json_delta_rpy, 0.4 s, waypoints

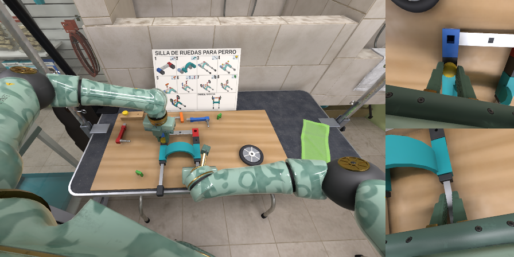R 389 111 29, 51 23 -82, 41 -91 0, 11. L 455 294 53, 0 0 -100, 24 -97 0, 24. Base. Head 22 50. Camera 134 29 599, 59 24 -77, 38 -93 0

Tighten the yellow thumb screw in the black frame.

{"right": {"position": {"x": 0.6, "y": 0.1, "z": -0.4}, "rotation": {"roll": 0.1, "pitch": 0.1, "yaw": -0.3}, "grip": 0.00}, "left": {"position": {"x": -0.6, "y": -0.3, "z": 0.4}, "rotation": {"roll": -0.5, "pitch": -0.2, "yaw": -16.7}, "grip": 0.00}, "head": {"pan": -0.2, "tilt": 0.0}}
